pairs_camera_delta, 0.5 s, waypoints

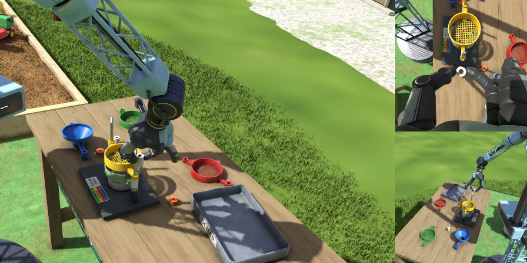R -162 71 1126, -33 54 77, 85 -18 49, 16, tips 0 -21 175, 30 103 173, 0 18 177, -30 99 175. Base. Camera 1652, 12 -85 -52

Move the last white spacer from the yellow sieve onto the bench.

position x=+1 y=+149 z=+38 rotation rx=-0.2 ry=+0.3 rz=-0.1 grip=-15 thumb thumb_x=+0 thumb_y=+13 thumb_z=-5 index index_x=+0 index_y=+5 index_z=-4 middle middle_x=+0 middle_y=-20 middle_z=-9 ring ring_x=+0 ring_y=+0 ring_z=+0
